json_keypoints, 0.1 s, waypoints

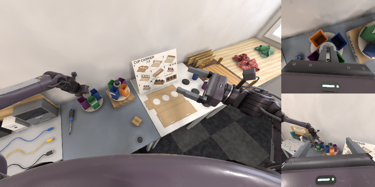R 401 -175 495, 55 83 -7, 83 -55 4, 110. L 592 399 159, 41 3 -91, 7 -100 0, 9. Base. Camera 127 0 791, 58 -1 -81, -1 -100 0
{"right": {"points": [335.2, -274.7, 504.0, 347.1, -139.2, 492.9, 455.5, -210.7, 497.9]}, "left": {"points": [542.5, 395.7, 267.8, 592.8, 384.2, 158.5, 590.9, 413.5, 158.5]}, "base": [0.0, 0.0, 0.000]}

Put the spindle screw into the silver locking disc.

{"right": {"points": [335.1, -275.1, 503.8, 347.1, -139.6, 492.8, 455.5, -211.1, 497.9]}, "left": {"points": [542.1, 394.9, 265.8, 592.5, 387.9, 156.6, 591.4, 407.8, 156.7]}, "base": [-0.7, 0.6, 0.000]}
